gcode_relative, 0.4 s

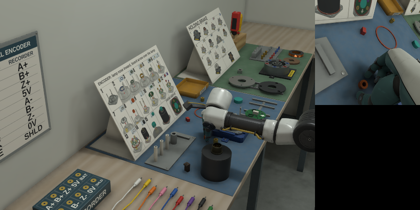R 561 -361 16, 1 0 -100, 48 -88 0, 17, tips 15 24 124, 15 69 125, 6 44 74, -10 40 66, -22 39 60. Base. Camera 150 844 797, 40 -79 -46, -89 -46 0

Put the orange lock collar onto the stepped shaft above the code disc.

G91 G1 X-0.4 Y0.0 Z-2.2 A0.0 B0.0 C0.0 S6.9
M100 (thumb) -0.1 10.9 0.0
M100 (index) 0.6 -11.5 0.1
